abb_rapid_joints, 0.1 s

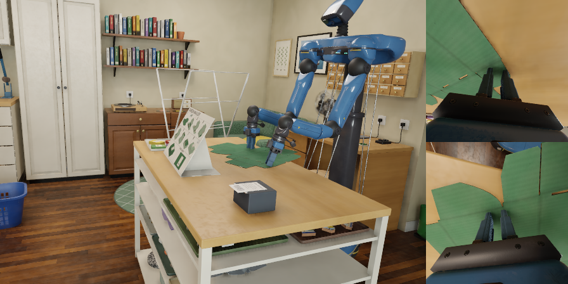R joints -9 14 93 0 -107 -13, 510 -146 845, 0 0 -100, -39 92 0, 20. L joints 2 17 88 6 -89 -20, 598 214 849, 28 -10 -95, 32 95 0, 20. Torso joints 689. Base. Camera 1486 1577 1309, -38 -90 -22, -93 38 5
T_ROB_R: MoveAbsJ [-9.2,13.8,93.4,0.0,-107.3,-13.5], vmax, fine, tool0;
T_ROB_R: g_MoveTo 20.0;
T_ROB_L: MoveAbsJ [2.5,16.8,87.9,6.3,-88.6,-20.5], vmax, fine, tool0;
T_ROB_L: g_MoveTo 20.4;
Set_torso [688.5];
Set_base [0.0,0.0,0.0];

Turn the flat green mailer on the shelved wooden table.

T_ROB_R: MoveAbsJ [-9.1,15.4,90.6,0.0,-106.2,-17.5], vmax, fine, tool0;
T_ROB_R: g_MoveTo 20.1;
T_ROB_L: MoveAbsJ [2.5,14.7,90.3,4.5,-90.5,-16.3], vmax, fine, tool0;
